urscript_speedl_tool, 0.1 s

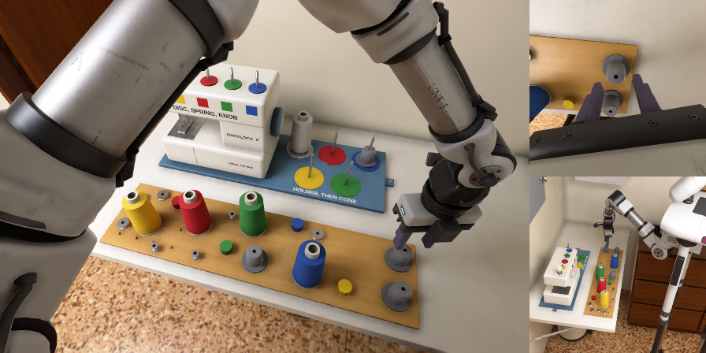R 268 501 268, 0 100 0, 100 0 5, 44. Base. Camera 588, -1 76 65, 100 1 0

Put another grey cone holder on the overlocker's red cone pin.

speedl(in_tool([-0.001, -0.003, 0.083, 0.00, 0.00, 0.00]), a=5)
rq_move(153)
set_base([0.000, 0.000, 0.00])
